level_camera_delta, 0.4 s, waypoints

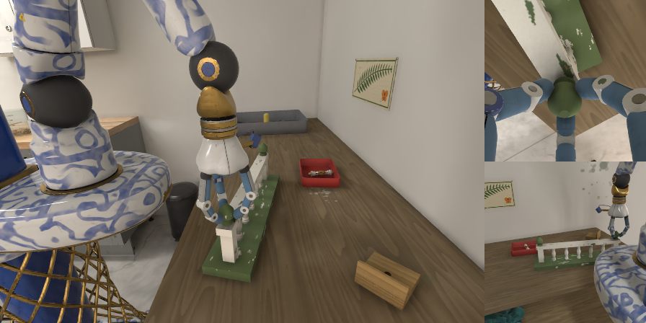R -45 257 387, -1 100 -1, 32 0 -95, 24, tips 0 -20 146, 17 9 146, -17 11 146. Base. Camera 391, -2 38 93, 100 6 0

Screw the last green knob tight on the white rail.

R499499500500610499485t500510495i484495492m514490492 B500500500
